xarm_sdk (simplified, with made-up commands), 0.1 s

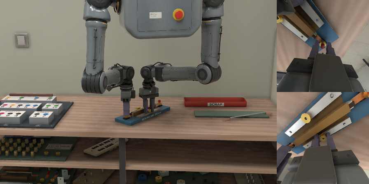R 332 -47 42, 0 0 -100, 20 -98 0, 26. L 279 86 57, 0 0 -100, -96 28 0, 28. Base. Camera -1661 488 713, 94 -23 -27, -24 -97 -1
right.set_servo_cartesian([331.6, -46.9, 42.3, 180.0, 0.1, 11.5])
right.set_gripper_position(238)
left.set_servo_cartesian([279.3, 85.5, 57.5, -179.9, 0.1, -106.0])
left.set_gripper_position(255)
base.move(0.0, 0.0, 0.0)

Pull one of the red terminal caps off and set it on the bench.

right.set_servo_cartesian([331.6, -46.9, 32.3, 180.0, 0.1, 11.5])
left.set_servo_cartesian([279.5, 86.5, 58.5, -179.9, 0.1, -106.0])
left.set_gripper_position(2)
base.move(0.0, 0.2, 0.0)
